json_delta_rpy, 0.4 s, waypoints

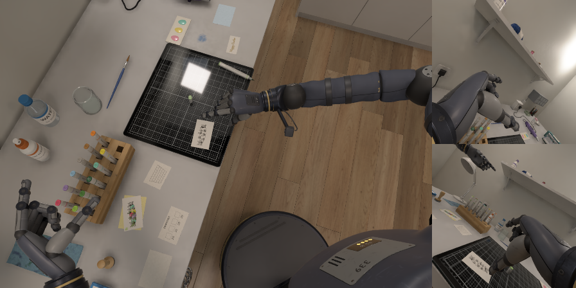R 552 47 127, 23 67 -71, 23 67 71, 71, tips 15 -12 123, 15 105 123, 6 44 74, -10 40 66, -22 39 60. L 453 424 376, 78 -62 -9, -62 -74 -28, 72, tips 15 12 123, 15 -105 124, 6 -44 75, -10 -40 67, -22 -38 63. Camera 264 215 881, 28 -16 -95, -45 -89 2

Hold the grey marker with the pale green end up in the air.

{"right": {"position": {"x": 0.4, "y": -0.4, "z": 0.4}, "rotation": {"roll": -0.3, "pitch": 0.4, "yaw": -0.3}, "grip": 0.68, "thumb": {"thumb_x": 0.0, "thumb_y": 5.5, "thumb_z": 0.5}, "index": {"index_x": 0.0, "index_y": -9.5, "index_z": 0.5}, "middle": {"middle_x": 0.0, "middle_y": -0.4, "middle_z": -0.5}, "ring": {"ring_x": 0.0, "ring_y": 0.1, "ring_z": 0.1}, "little": {"little_x": 0.2, "little_y": 0.0, "little_z": 0.1}}, "left": {"position": {"x": 0.0, "y": -0.7, "z": -0.5}, "rotation": {"roll": 0.2, "pitch": -0.2, "yaw": 0.0}, "grip": 0.67, "thumb": {"thumb_x": 0.0, "thumb_y": -6.0, "thumb_z": 1.0}, "index": {"index_x": 0.0, "index_y": 10.0, "index_z": 1.5}, "middle": {"middle_x": 0.2, "middle_y": 0.5, "middle_z": -0.7}, "ring": {"ring_x": 0.2, "ring_y": 0.0, "ring_z": -1.2}, "little": {"little_x": 0.4, "little_y": -0.6, "little_z": -3.4}}}
